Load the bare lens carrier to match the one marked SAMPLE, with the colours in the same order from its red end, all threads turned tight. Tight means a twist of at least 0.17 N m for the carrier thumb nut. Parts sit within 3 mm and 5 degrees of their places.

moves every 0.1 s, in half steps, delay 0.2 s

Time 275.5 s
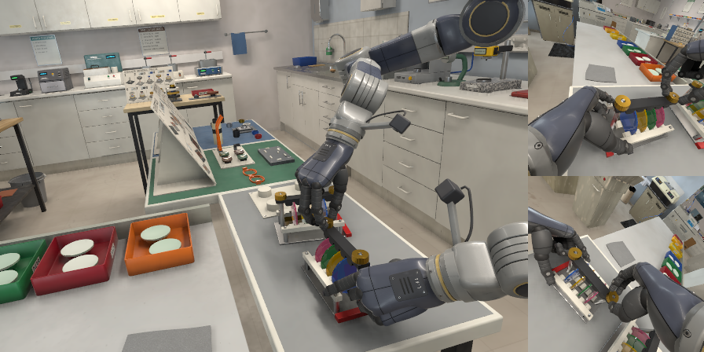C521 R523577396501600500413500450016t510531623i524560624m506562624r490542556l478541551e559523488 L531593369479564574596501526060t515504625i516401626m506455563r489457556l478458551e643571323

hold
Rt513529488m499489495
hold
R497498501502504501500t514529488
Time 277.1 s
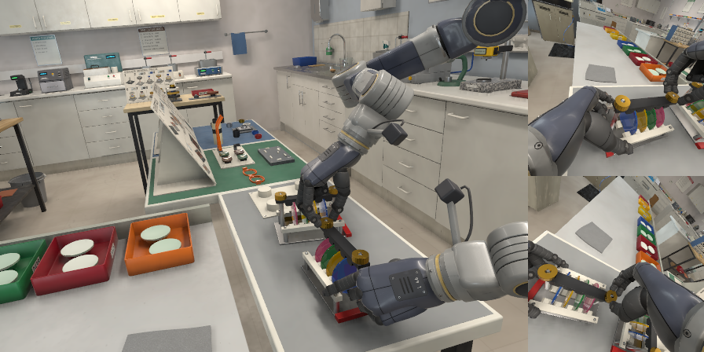C521 R522577397500600500400500494013t510532623i522562624m506558622r490543556l478541551e555529478 L531593369479565573596501527061t515504625i515401626m506455563r489457556l478458551e643571323

R502498490
hold
Rt512522492i499487495m500499499
Rt505507498i500495499m501500500
Rt500499500i500501500m500501500
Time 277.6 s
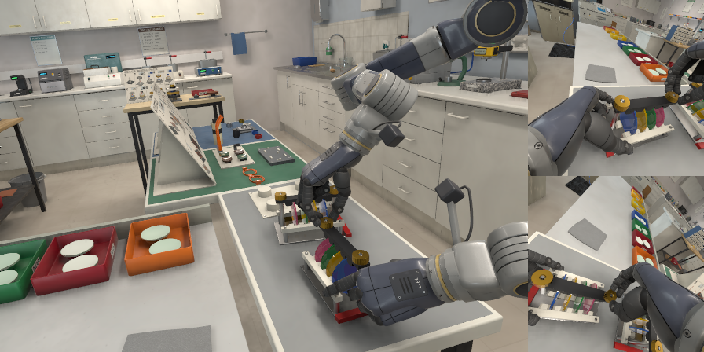C521 R522577397500600501400500500013t510533623i523563625m506557622r490543556l478541551e554530475 L531593369479565573596501527061t515504625i515401626m506455563r489457556l478458551e643571323

Rt501498500i499502500m500502500
Rt502497500i499504500m500503500
Rt503497500i500505500m500504500
Rt505490500i501510500m501513502r500499502l500500503
Rt506489501i501507501m501516503r500498506l500499503 Lt498468501
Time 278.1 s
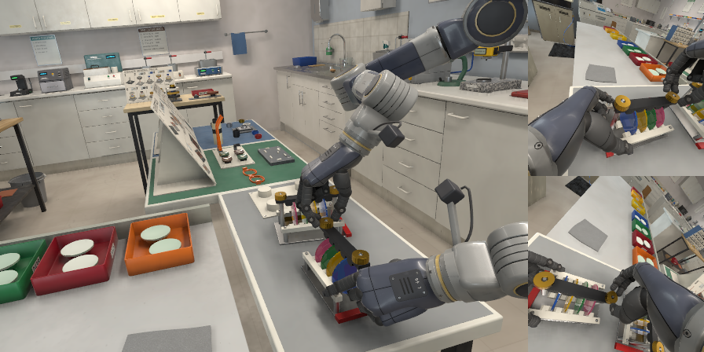C521 R522577396500600500400500500022t509527623i522567625m505561622r490543556l478541551e554530475 L531593369479564574596501527061t515504625i515402626m506455563r489457556l478458551e643571323

Rt505492501m501512503r500499504l501498506
Rt502498501m500504501l500499503
Rr500500502
R502498501m500499500l500500502
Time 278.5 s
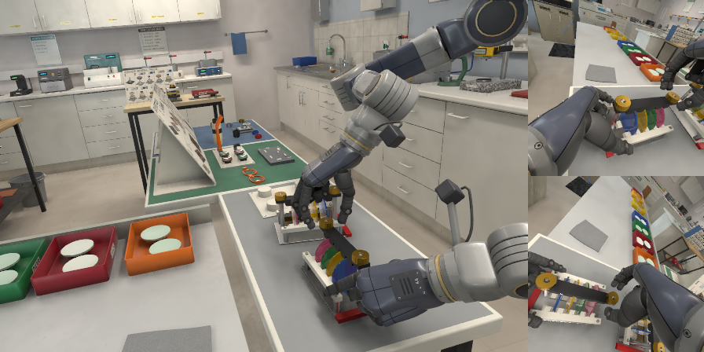C521 R522577396500600500400500500042t515518624i523574626m506575625r490541561l478540556e554530475 L531593369479564574596501527061t515504625i515402626m506455563r489457556l478458551e643571323

R502496501t500501500r500500502
Rr500500502
Ri501501500r500500502l501500502
Rr500500502
hold
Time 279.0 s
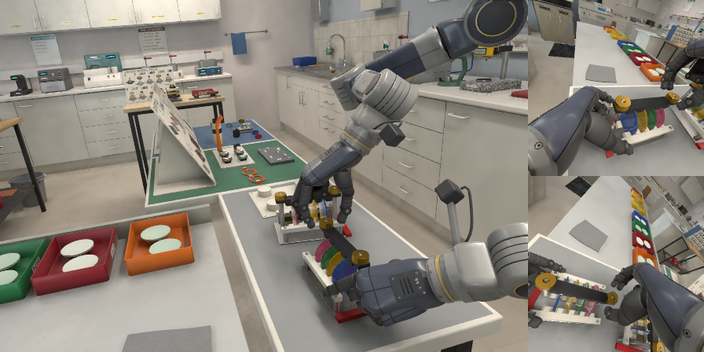C521 R522576396500600500400500500041t515519624i523574626m506575625r490541564l478540558e554530475 L531593369479564574596501527061t515504625i515402626m506455563r489457556l478458551e643571323

R502494501r500499501 Lt498475501i502529502
R502472501 Lt499492501i500510502
R500446504500498500500r500499501 Lt500501500i500499500
R498428523500492500500e498464529 Lt500502500i500498500
R494422545500486500500e511456551 Lt500503500i500499500
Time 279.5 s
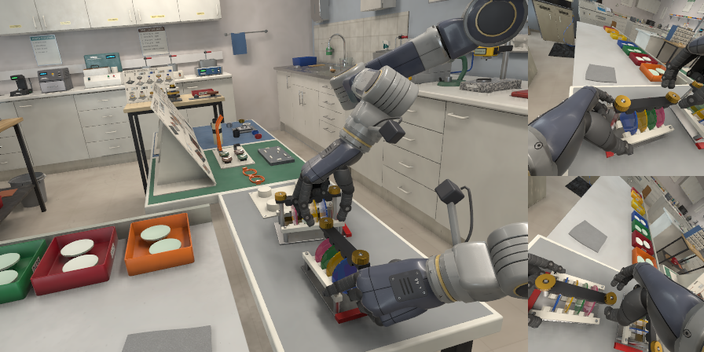C521 R522574396500600500400500500041t515519624i524575626m506575625r490541566l479540559e553529475 L531593369479564574596501527062t515505625i516401626m506455563r489457556l478458551e643571323

R492424561500484500500e526460567 Lt500504499i500499499
R489430569500484500500e536466569 Lt500504499i499498499m500501505r500502503l501501504
R490436567500484500500e542472565 Lt500503499i499497499m500502507r501503504l500501503
R493444559500486500500e541476556 L504498500m500502507r500500505l501502506
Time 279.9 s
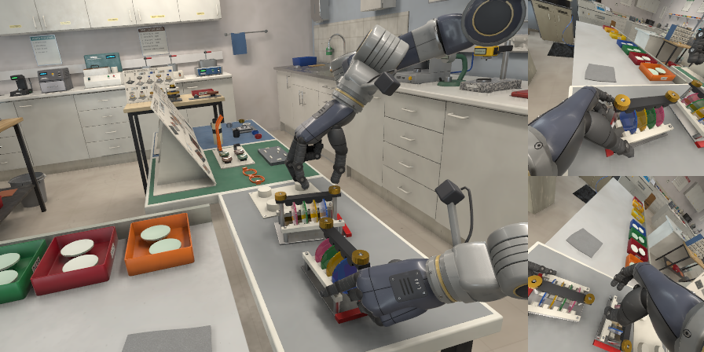C521 R521558404500600500400500491041t515519624i524575626m506575625r490540566l479540559e556521484 L531593369480565574597501526068t515509624i516397625m506455563r489457556l478458551e643571323

R492456548500488500500 L508486486i499497499m500500506r500500503l500501502
R494466538500490500500 L509472469t500501500m500500505r500500502l500500502
R497482520 L510468461i500501500r500500502l500500502
R500494504 L512468462r500500502
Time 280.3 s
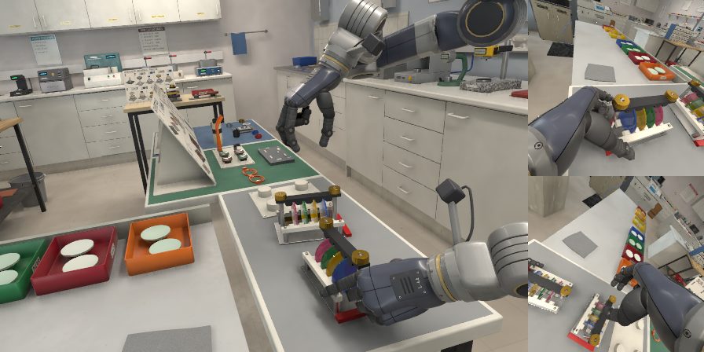C521 R518545418500600500402500480041t515519624i524575626m506575625r490540566l479540559e564516497 L531592368480565574597500525071t515511623i515394623m506457571r490459561l478460556e644571322

L512460464r500500502e502488467
L512448464r500500502l501500502
L512436462r500500502
L512426462
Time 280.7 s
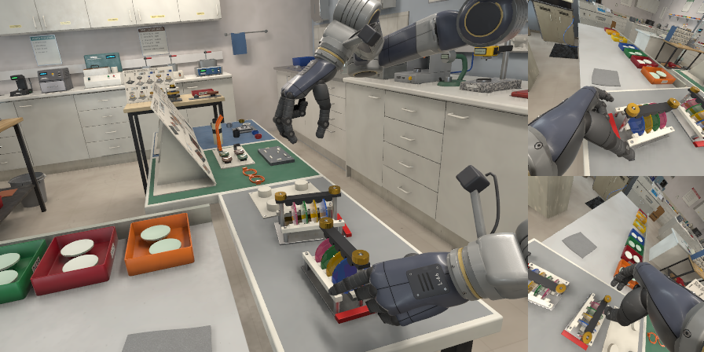C521 R517543420500600500403500478041t515519624i524575626m506575625r490540566l479540559e566515499 L534583359480565574597500526071t515512623i515395623m506457574r490459564l478460558e645568314

L512420464r500501501
L510426467
L507454481
hold
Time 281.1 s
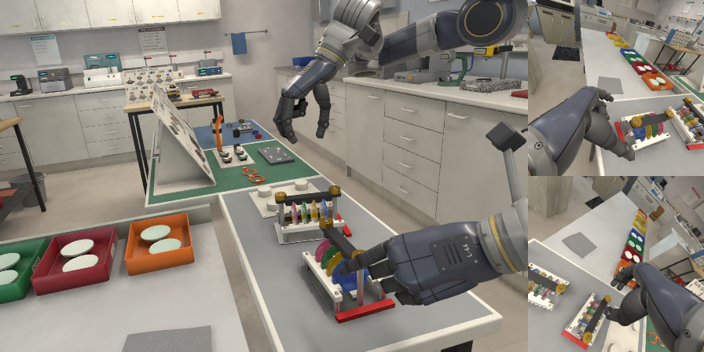C521 R517543420500600500403500478041t515519624i524575626m506575625r490540566l479540559e566515498 L536567350480565574597500526071t515512623i515395623m506457574r490459566l479460559e643564306

L503498499
hold
hold
hold
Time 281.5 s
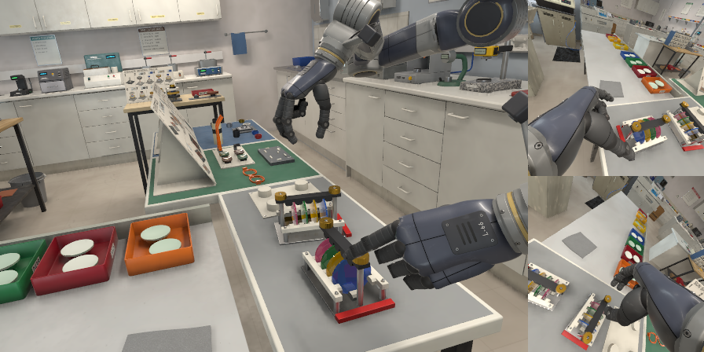C521 R517543420500600500403500478041t515519624i524575626m506575625r490540566l479540559e566515498 L536563349480565574597500526071t515512623i515395623m506457574r490460566l479460559e643564305

hold
hold
L502500501
hold
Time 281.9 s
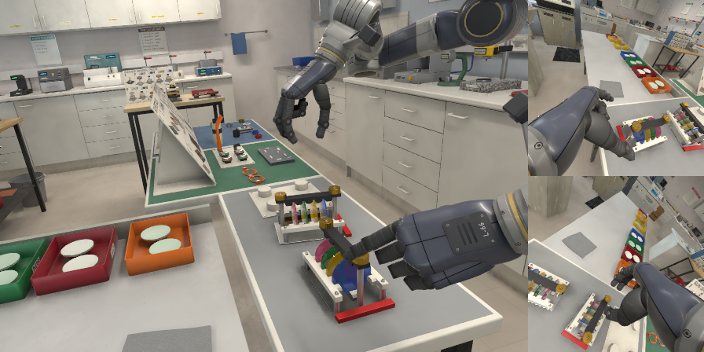C521 R517543420500600500403500478041t515519624i524575626m506575625r490540566l479540559e566515498 L536563349480565574597500526071t515512623i515395623m506457574r490460566l479460559e643564305

hold
hold
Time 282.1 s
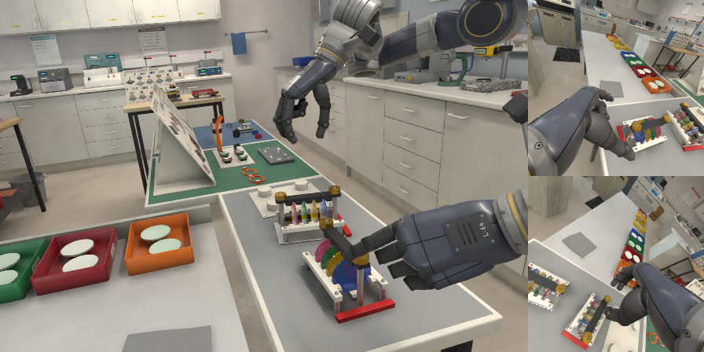C521 R517543420500600500403500478041t515519624i524575626m506575625r490540566l479540559e566515498 L536563349480565574597500526071t515512623i515395623m506457574r490460566l479460559e643564305

hold
hold
hold
hold
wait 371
done
